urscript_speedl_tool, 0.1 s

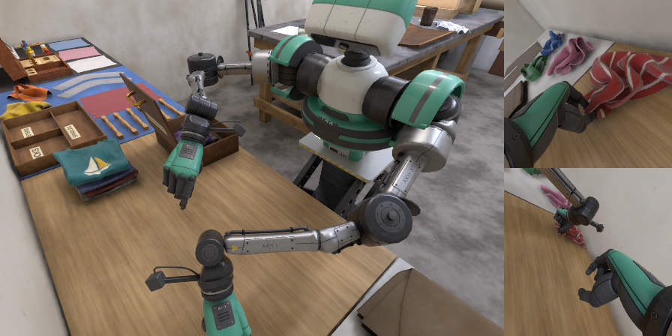R -156 484 480, -22 96 -19, -6 -21 -98, 19, tips 15 23 124, 15 71 125, 6 43 74, -10 40 66, -21 39 59. L -66 627 200, -9 100 -4, -39 0 92, 0, tips 15 -40 122, 17 -54 123, 7 -45 63, -10 -42 56, -22 -42 51. Base. Camera 641, 0 63 78, 100 0 0

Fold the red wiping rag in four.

speedl(in_tool([0.000, 0.000, 0.000, 0.00, 0.00, 0.00]), a=5) # right
rq_move(205) # right
set_thumb([0.000, 0.000, 0.000]) # right
set_index([0.000, 0.000, 0.000]) # right
set_middle([0.000, 0.000, 0.000]) # right
set_ring([0.000, 0.000, 0.000]) # right
set_little([0.000, 0.000, 0.000]) # right
speedl(in_tool([0.000, 0.000, 0.000, 0.00, 0.00, 0.00]), a=5) # left
rq_move(255) # left
set_thumb([0.000, 0.000, 0.000]) # left
set_index([0.000, 0.000, 0.000]) # left
set_middle([0.000, 0.000, 0.000]) # left
set_ring([0.000, 0.000, 0.000]) # left
set_little([0.000, 0.000, 0.000]) # left
set_base([0.000, 0.000, 0.00])
